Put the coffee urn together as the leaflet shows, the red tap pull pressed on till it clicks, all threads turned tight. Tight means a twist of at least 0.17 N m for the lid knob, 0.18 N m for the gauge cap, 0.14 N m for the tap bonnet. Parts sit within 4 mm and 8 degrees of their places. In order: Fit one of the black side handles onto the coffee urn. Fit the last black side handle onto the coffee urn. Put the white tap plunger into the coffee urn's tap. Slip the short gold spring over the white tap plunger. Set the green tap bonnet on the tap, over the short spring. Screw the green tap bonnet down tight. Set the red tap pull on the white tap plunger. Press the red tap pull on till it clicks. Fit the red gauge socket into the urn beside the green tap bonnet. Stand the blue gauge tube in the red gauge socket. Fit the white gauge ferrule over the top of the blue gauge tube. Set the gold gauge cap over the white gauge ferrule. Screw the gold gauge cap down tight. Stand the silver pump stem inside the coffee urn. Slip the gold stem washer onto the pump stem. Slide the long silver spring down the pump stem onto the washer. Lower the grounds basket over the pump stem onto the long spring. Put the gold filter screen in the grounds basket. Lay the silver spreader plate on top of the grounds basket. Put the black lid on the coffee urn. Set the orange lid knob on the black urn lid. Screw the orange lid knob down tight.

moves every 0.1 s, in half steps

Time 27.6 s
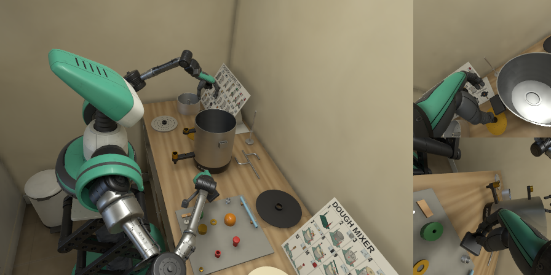C540 R511734442547584527445504583001t515539624i523555625m507555625r490541557l478541551e479689332 L509679542503600494405501468066t515494625i524413625m506413626r490460566l479461560e415675563

R494510502516486472500r499501499
R496506502510492482500
hold
hold
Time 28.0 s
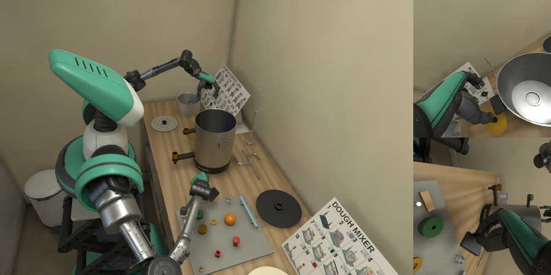C540 R511735443554577534441506581001t515539624i523555625m507555625r490542556l478541551e475689329 L509679542503600494405501468066t515494625i524413625m506413626r490460566l479461560e415675563

R500500500500500500500
hold
R500498500
R500492500e498494500 L498492500e500498498
R500480500e492490500 L498478500e502490496
R500466500e488482502 L498464500500500498500e502478494
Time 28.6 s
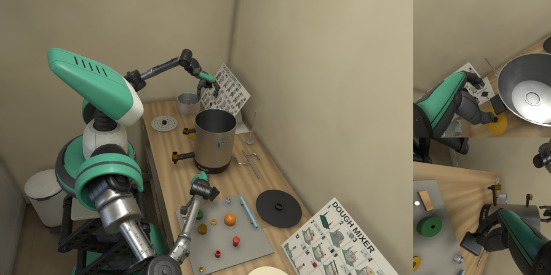C540 R511734443554577534442505581001t515539624i523555625m507555625r490542556l478541551e475688329 L509678542503600494405501468066t515494625i524413625m506413626r490460566l479461560e416674563

R498456500e486474502 L498454498e502468492
R498448500500500498500e486466502 L498448498e504462490
R498440498e488462502 L498440498e510456490
R500446500e490464502 L500446500e508460490
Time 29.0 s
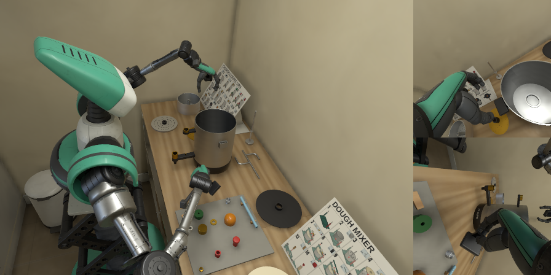C540 R511723443555576534441506581001t515539624i523555625m507555625r490542556l478541551e472682330 L509667542504600494405502468066t515494625i524413625m506413626r490460566l479461560e417667561

R500452500e490464504 L502452500e504460492
R500454500e490462504 L502454500e502458492
R500454500e490462504 L500456500e500458494
R500456500e492462504 L498456500e500460494
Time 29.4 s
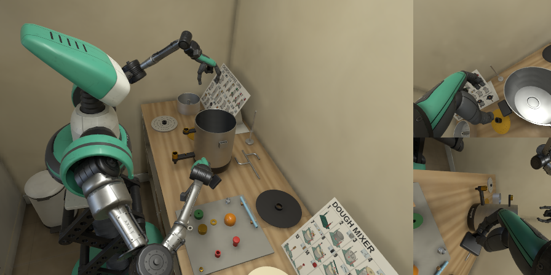C540 R511713443555576534441506581001t515539624i523555625m507555625r490542556l478541551e471674330 L509657542504600494405502468066t515494625i524413625m506413626r490460566l479461560e418659560

R500456500e492462504 L500456500e500460494
R500456500e492462504 L500456500e500458494
R500456500e492462504 L502456500e500458494
R500454500e492462504 L500454500e502458494
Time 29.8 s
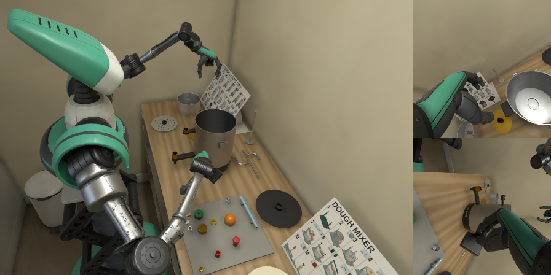C540 R511704443555576534441506581001t515539624i523555625m507555625r490542556l478541551e469667331 L509648542504600494405502468066t515494625i524413625m506413626r490460566l479461560e418650558

R498454500e494460504 L500454500e502458494
R500456500e494462504 L500456500e502460494
R500458500500500502500e494464504 L502460500e502462494
R500458500e492466504 L502458500e504462494
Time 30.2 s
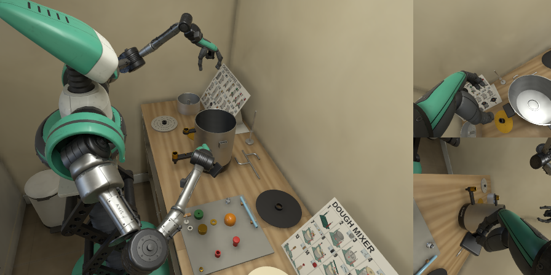C540 R511695443554577534441506581001t515539624i523555625m507555625r490542556l478541551e468659332 L509639542504600494405502468066t515494625i524413625m506413626r490460566l479461560e418642557

R500460500e492466504 L500462500e502462494
R500470500t500513495i500494498m499492496r500501499e490468504 L500470500e498468496
R498484500e492484504 L500484500500500502500e500482496
Re494498502 L500494500e504496496
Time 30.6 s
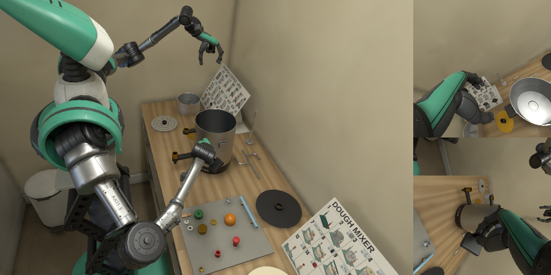C540 R511689443554577534441505581001t515538624i524555625m506554625r490543556l478541551e466653333 L509633542504600494405502468066t515494625i524413625m506413626r490460566l479461560e418636556

hold
hold
hold
hold
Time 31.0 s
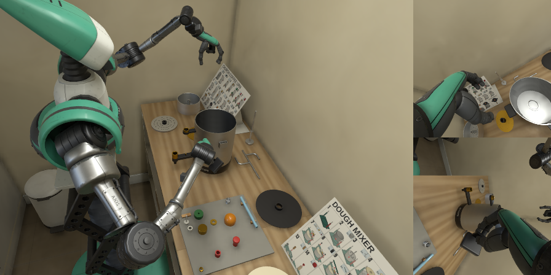C540 R511689443554577534441505581001t515538624i524555625m506554625r490543556l478541551e466654333 L509633542503600494405501468066t515494625i524413625m506413626r490460566l479461560e419636556

hold
B498496500
B495490501
B491481501
B488473502
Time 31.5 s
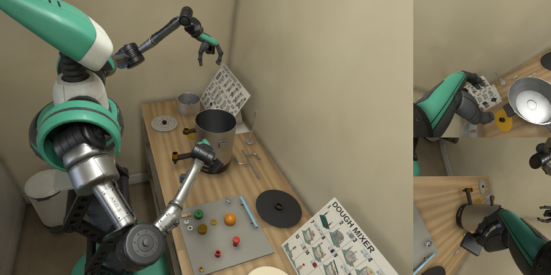C540 R510689440554577534441506581001t515538624i524555625m506554625r490543556l478541551e465654329 L508634540503600493405501468066t515494625i524413625m506413626r490460566l479461560e418636552

B485466502
B482461503
B480457502
B479454503
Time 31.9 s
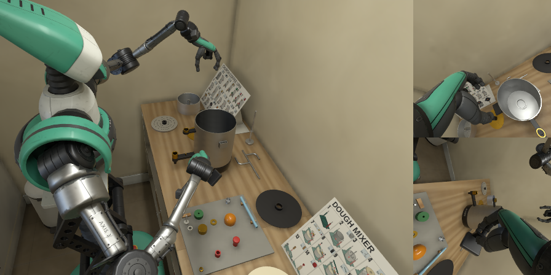C540 R508689423554577535441505580001t515538624i524555625m506554625r490543556l478541551e464654313 L505633523503600494406501467066t515494625i524413625m506413626r490460566l479461560e415636536

B479453503
B479454503
B480457503
B482461503
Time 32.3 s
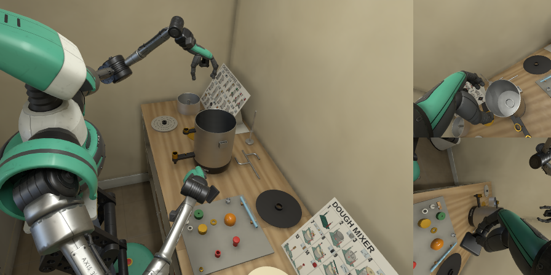C540 R505689406554577535440505580001t515538624i524555625m506554625r490543556l478541551e461654294 L502633506503600494406501467066t515494625i524413625m506413626r490460566l479461560e411636516

B484466502
B487473501
B491481501
B496490501
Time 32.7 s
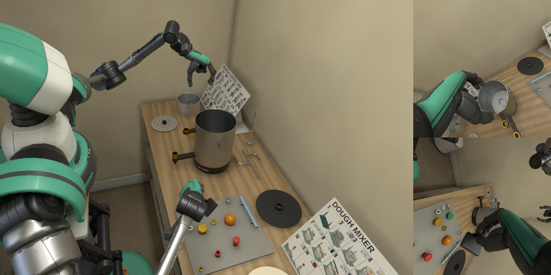C540 R503689391553577536440505580001t515538624i524555625m506554625r490543556l478541551e460654281 L499633491504600494406501466066t515494625i524413625m506413626r490460566l479461560e408636503

hold
hold
hold
hold
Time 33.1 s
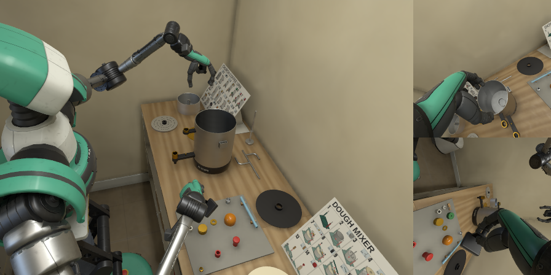C540 R503689392553577535440505580001t515538624i524555625m506554625r490543556l478541551e460654281 L499633492503600494406501466066t515494625i524413625m506413626r490460566l479461560e408636502

Ri498493498
hold
hold
hold
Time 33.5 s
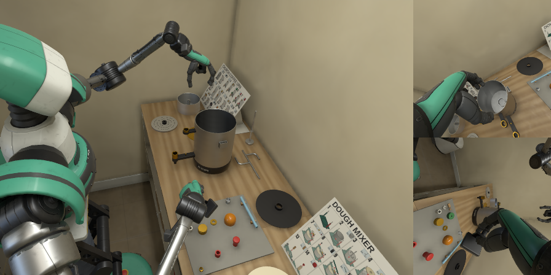C540 R503689391553577535440505580001t515538624i524555625m506554625r490543556l478541551e460654280 L499633491504600494406501466066t515494625i524413625m506413626r490460566l479461560e408636502

hold
hold
R504504518504496492500 L504514488498502504500t500503500i500497500m500497500
R512510540510492482500 L512530472496504510500t500507500i500493500m500493500
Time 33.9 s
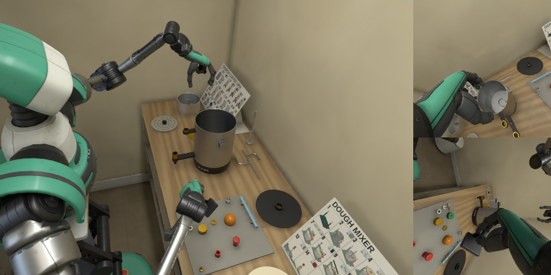C540 R503689392554576536439506579001t515538624i524555625m506554625r490543556l478541551e460654281 L499634491503600494406500466067t515494625i524412625m506412626r490460566l479461560e409637502

R520518570516486470500 L522552456492506516500
R527522588520482462500 L528566448488506520500
R529526602522480454500 L534580440486508524500
R529526604524480450500 L536586432486510526500
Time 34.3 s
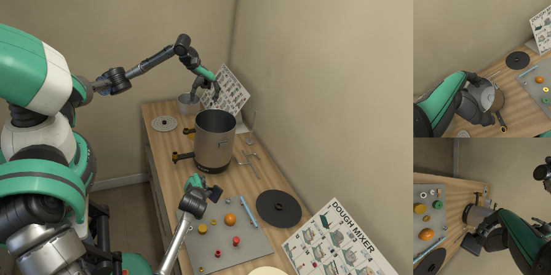C540 R509693409565556551433512573001t515538624i524555625m506554625r490543556l478541551e462664292 L504646480489598486405485471079t515501625i524406625m506406626r490460566l479461560e416641498

R523526596524480448500 L536588428486510528500
R515524582524480446500 L534590428486510528500
R506520564524484448500 L532586430488508526500
R498518550522486450500 L532580434488508524500
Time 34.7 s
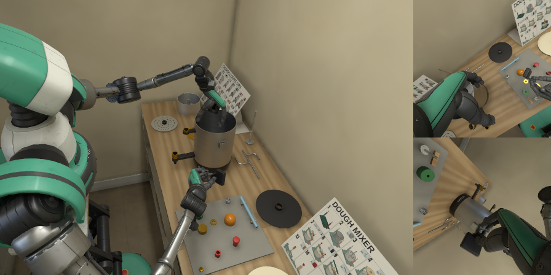C540 R513696427571521567430525567001t515538624i524555625m506554625r490543556l478541551e463671303 L510664466469593479409465480080t515501625i524406625m506406626r490460566l479461560e427645489

R492518538520490452500 L528572442488508522500
R488516530518492454500 L526564448490506518500
R486516526518492456500 L522558454492506516500
R484514526520490452500 L518548462492504514500
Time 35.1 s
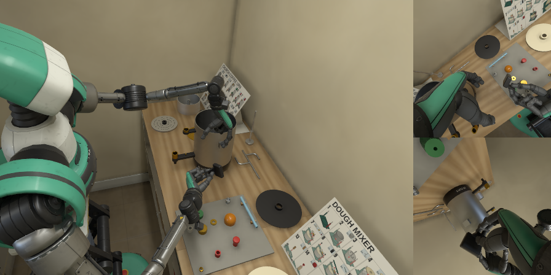C540 R511698433570494571435536567001t515538624i524555625m506554625r490543556l478541551e454680310 L514676456456586475413452486080t515501625i524406625m506406626r490460566l479461560e435648480

R482516528522490446500 L512538470494504510500
R484516530522492442500 L508520482496502504500
R484516532522492444500
R486514532522492446500
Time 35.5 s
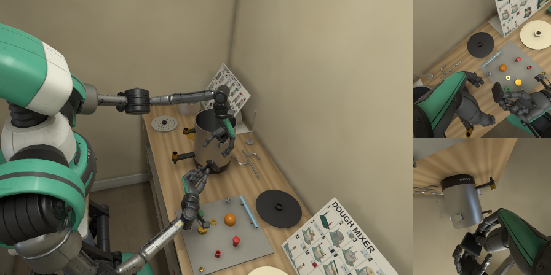C540 R508701440554456572447548570001t515538624i524555626m506554625r490543556l478541551e437691328 L516683450450582473416446491080t515501625i524406625m506406626r490460566l479461560e439648476

R486512528520492450500
R490508522516494460500
R494504516510496472500
R496502508504498484500
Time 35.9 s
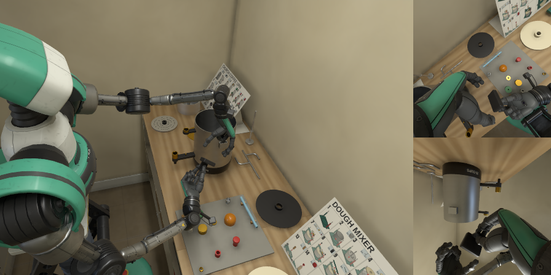C540 R505702444536435567458553574001t515538624i524555626m506554625r490543556l478541551e437690340 L516683450450582473416446491080t515501625i524406625m506406626r490460566l479461560e438649476

R498500502502498494500
L498500500
hold
Rt501513496i498493497
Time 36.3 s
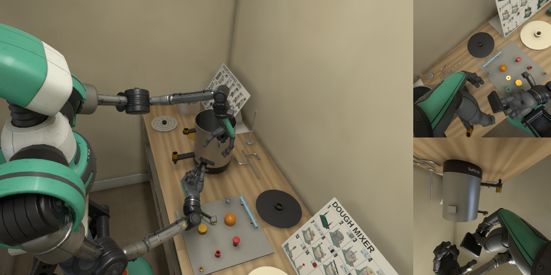C540 R504702444534434567459553574001t515538624i524555626m506554625r490543556l478541551e437690341 L516683450451582473416446490080t515501625i524406625m506406626r490460566l479461560e438649476

hold
R500498500 L498502498t500498500i500503500m500503500
L490520488504502502500t500496500i500505500m500505500
L480538480506506502500i500505500
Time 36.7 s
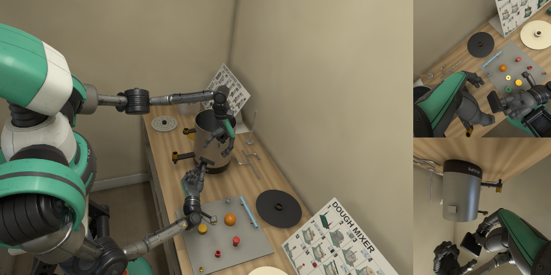C540 R505702444534434567459553574001t515538624i523554625m506554625r490543556l478541551e437690341 L516683450451582473416446490077t515500625i524408625m506408626r490460566l479461560e438649476

L468556476t500496500i500505500m500505500
L466556480502502500500t500496500i500505500m500505500
L474540488t500496500i500505500m500505500
L490516496t500496500i500505500m500505500
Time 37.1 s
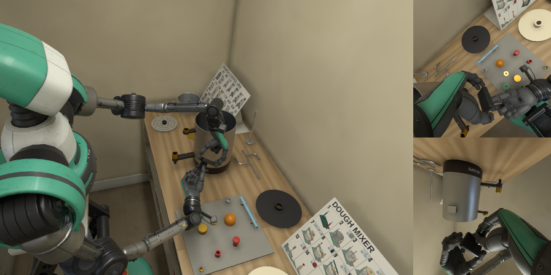C540 R504702444534434567459553574001t515538624i523554625m506554625r490543556l478541551e437690341 L510694446449583476416446491064t515494625i524415625m506415626r490460566l479461560e433656477

L498502500t500496500i500505500m500505500
Lt500496500i500505500m500505500
Lt500496500i500505500m500505500
Lt500496500i499500500m500506500
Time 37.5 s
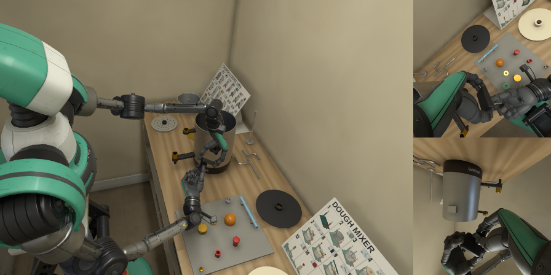C540 R504702444534434567459553574001t515538624i523554625m506554625r490543556l478541551e437690341 L510695446449583476416446491054t515490625i524420625m506420626r490460566l479461560e433656477

Lt500500499i500501500m500501500
Lt500492500i499505500m500504499r500500499l500500499
Lt501484499i499509499m500508498r500500497l500500497
Lt501479498i499511499m500510497
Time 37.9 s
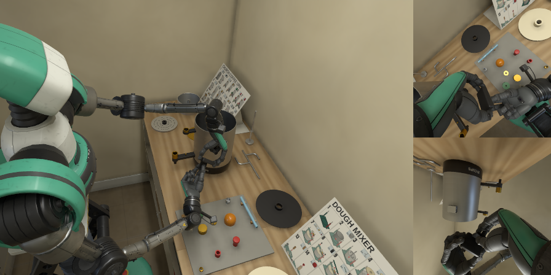C540 R504702444534434567459553574001t515538624i523554625m506554625r490543556l478541551e437690341 L510695446449583476416446491052t515488625i524421626m506421626r490460565l479461558e433656477

Lm500510497r500500497l501500497
Lt501479497i499512498m500512497r500500497
Rt501512496m500494497 Lr500500497l501499498
R500500500t500506498i500497498m500497498 Lr500500497l500500498
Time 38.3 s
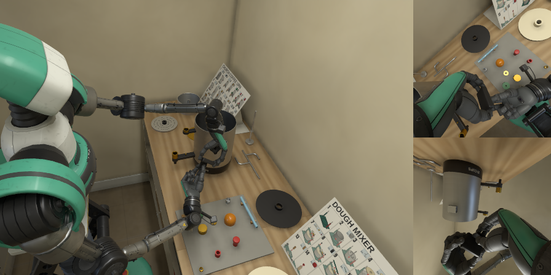C540 R504702444534434567459553574001t515538624i523554625m506554625r490543556l478541551e437690341 L510695446449583476416446491051t515488625i524422625m506422625r490460561l479460555e433656477

R500502500t500499500i500501500m499500500
Rm500501500e508498496 Lr500499497l500500498
Rt500499500i500502500m500502500
Rt500498500i500502500m500502500
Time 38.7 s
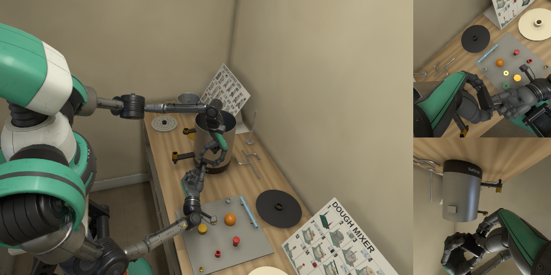C540 R504702444534434567459553574005t514536625i523556625m506556625r490543556l478541551e438689340 L510695446449583476416446491051t515488625i524422625m506422625r490459558l479460553e433656477

Rt500497500i500503500m500503500 Lr499499499l500499499
R496506492t501492500i500509500m500509500r500499502l501498502
R488520478t501490500i500511500m500512500r500498506l501498505
R478538456498500498500r500499504l500499504 L506494508506500498500r500499499l500499499
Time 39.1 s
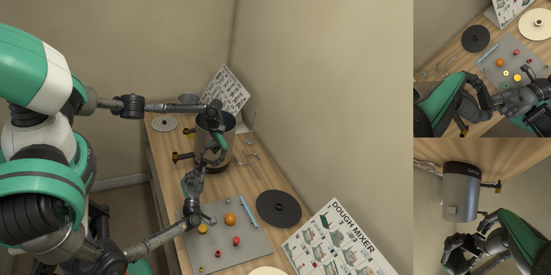C540 R504704443534434567459553574021t515529625i523564625m506564625r490541558l479540553e437690339 L509695446449583476416446491051t515488625i524422625m506422625r490458557l478459552e433656477

R470552438498498498500r500499507l500499503 L514488520514500494500
R473536424490494488500i501502500l500500502 L526478540526500486500
R483502416478488476500 L536470556536498480500
R493466414468482466500r500500502l501500502 L544462570544498476500e506464518
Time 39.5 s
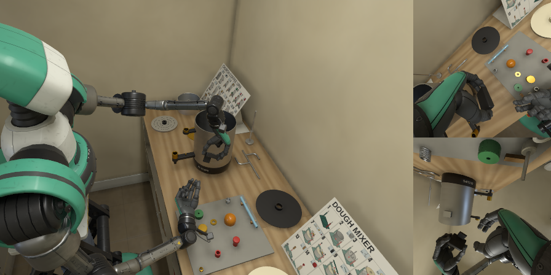C540 R498710429526437573461562568030t515525625i524569625m506569625r490540565l478539557e434691327 L514691454456589490412455483051t515488625i524422625m506422625r490458556l478458551e434652478

R497446414466480464500 L547460576548498474500
R499432414466480462500l500500502e529464380 L547464580552500472500
R501424410466480462500l500500502 L545470578552500472500
R503422406466480462500 L538486574550500472500
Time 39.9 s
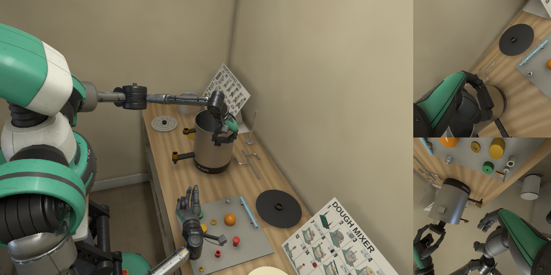C540 R497701414504451587470583548030t515524625i524569625m506569625r490540566l478539559e439685302 L524685468471594517407477472051t515488625i524422625m506422625r490458556l478458551e435646481

R503422400468480462500 L528510566546500474500
R505424394470480464500 L516534546534500482500
R505430388472480464500 L508550524518500490500
R507434386472480466500 L502544506
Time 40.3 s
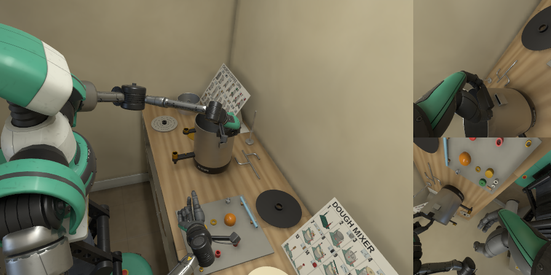C540 R496685392481477595491597521030t515524625i524569625m506569625r490540566l478539560e444669282 L529689481485589543405499468051t515488625i524422625m506422625r490458556l478458551e433648482

R505438386474480466500 L500524498
R507440390476482468500
R505446396478484470500e486406442 L498500500
R505454412482486474500
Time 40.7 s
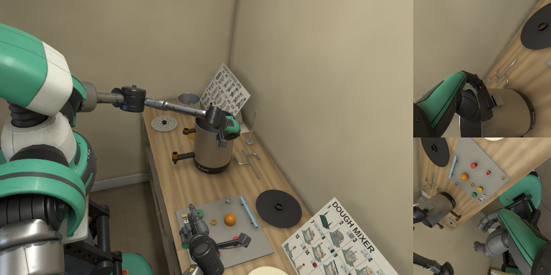C540 R496675370467501594511599503030t515524625i524569625m506569625r490540566l478539560e443649267 L530692481486589543405500468051t515488625i524422625m506422625r490458556l478458551e433649482

R502464432486488480500
R502478458492492488500
R502490482
hold
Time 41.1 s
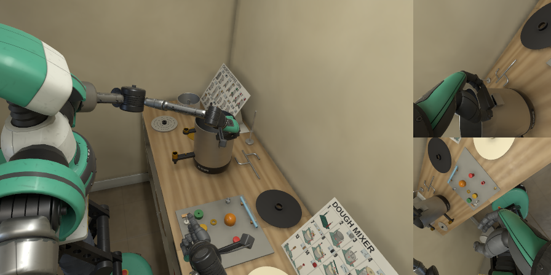C540 R496671360462511592521598497030t515524625i524569625m506569625r490540566l478539560e441639263 L529692481486589543405500468051t515488625i524422625m506422625r490458556l478458551e433650482

hold
hold
L504506500500498504500
L508514502500498506500
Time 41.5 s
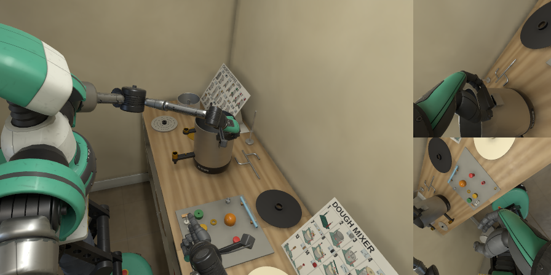C540 R496671360462511592521598497030t515524625i524569625m506569625r490540566l478539560e441640263 L530693481484589543405498468051t515488625i524422625m506422625r490458556l478458551e433649481

L508520502
L504520500
L500514500
L500506500
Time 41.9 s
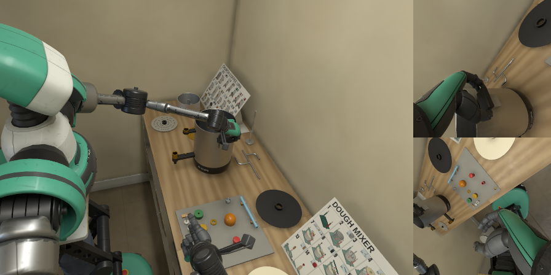C540 R496671360462511592521598497030t515524625i524569625m506569625r490540566l478539560e441640263 L531697481483589543405497468051t515488625i524422625m506422625r490458556l478458551e434650480

hold
hold
hold
L500510500
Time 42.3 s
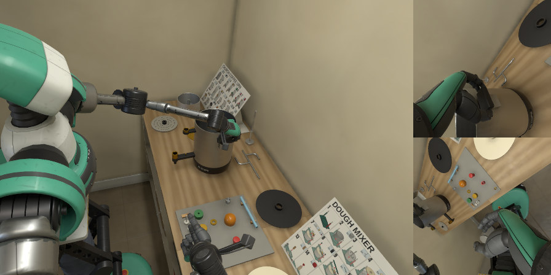C540 R496671360462511592521598497030t515524625i524569625m506569625r490540566l478539560e441640263 L531697481483589543405497468051t515488625i524422625m506422625r490458556l478458551e434650479

L500520500
L500524500
L500518500
hold
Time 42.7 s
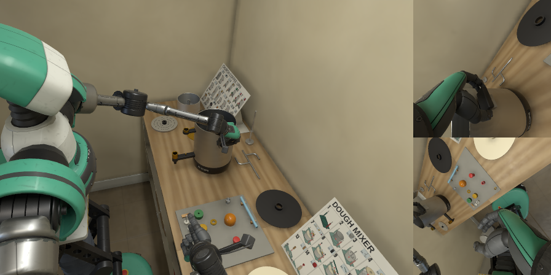C540 R496671360462511592521598497030t515524625i524569625m506569625r490540566l478539560e441640263 L531701481483589543405497467051t515488625i524422625m506422625r490458556l478458551e434652479

hold
hold
L500500500t501484498i500508499m499508498
L500502500t500494500i500503500m500503500
Lt500501500i500499500m500499500
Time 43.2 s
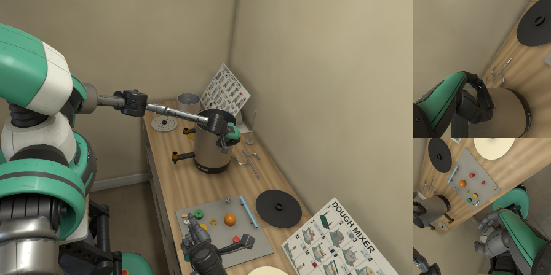C540 R496671360462511592521598497030t515524625i524569625m506569625r490540566l478539560e441640263 L531701481483589543405498468052t515489625i524422626m506422626r490458556l478458551e434652479

Lt500501500i500499500m500499500
L498498500t500501500i500498500m500498500
L500496498t500502500i500498500m500498500
L502482492t500505500i500493500m500493500r500501501l500501501
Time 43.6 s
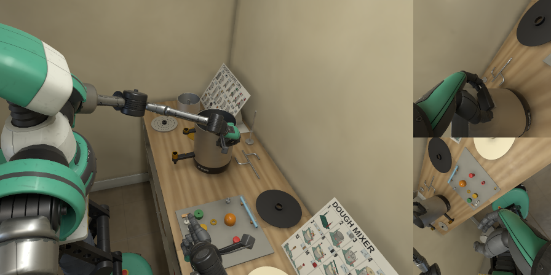C540 R496671360462511592521598497030t515524625i524569625m506569625r490540566l478539560e441640263 L531701481483589543405497468057t515491625i524419626m506419626r490458556l478458551e434652479

L506470486i500493500m500493500r500503503l500500503
L508460482t500502500r500501506l500501503e514480498
L508462482r500501505l501503504
L504474488t500499500l501502504
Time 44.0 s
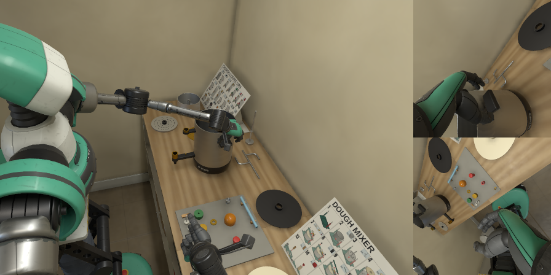C540 R496671360462511592521598497030t515524625i524569625m506569625r490540566l478539560e441640263 L532694478483589543405498468066t515495625i524413626m506413626r490460562l478461556e436649478

Lr500500502l500500502
Lr500500502l500500502
Lr500500502
Lr500500502l501500502
Lr500500502
hold
Lt501502500i499497500m500505498l500500501
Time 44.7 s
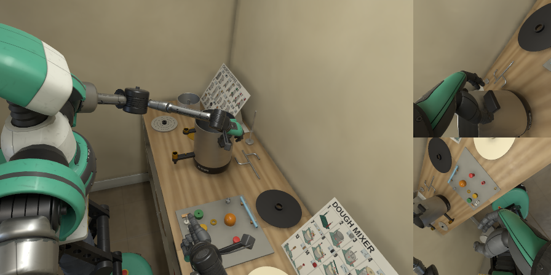C540 R496671360462510592521598497030t515524625i524569625m506569625r490540566l478539560e441640263 L532693477483589543405497468066t515494625i524413626m506413625r490460566l479461559e437649478

Lt500507500i496491500m499519490
Lt500514499i493485499m499538470
Lt500515498i493486498m500535456
Lt500511498i495491498m501520463
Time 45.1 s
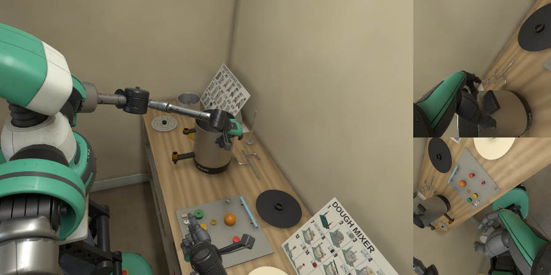C540 R496671360462511592521598497030t515524625i524569625m506569625r490540566l478539560e441640263 L532693477483589543405497468068t515509624i516396624m505454586r490460566l479461560e437649478

Lm501505481
Lm501501494
Lm500500498
hold
Lm500500499
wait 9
L492500486496500500500t500491501i500504501
